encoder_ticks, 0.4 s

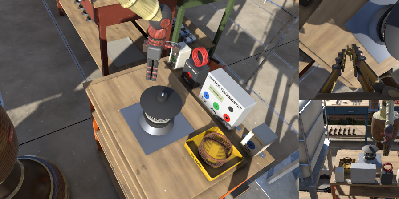R joints -12 53 7 68 0 51 -145, 767 155 893, 1 0 -100, -40 -92 -1, 15. Torso joints 260. Camera 527 -495 1580, 22 59 -78, 97 -24 10
1914,2652,2130,2823,2049,2625,401,15,260

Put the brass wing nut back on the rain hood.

1962,2577,2119,2857,2048,2678,300,0,260
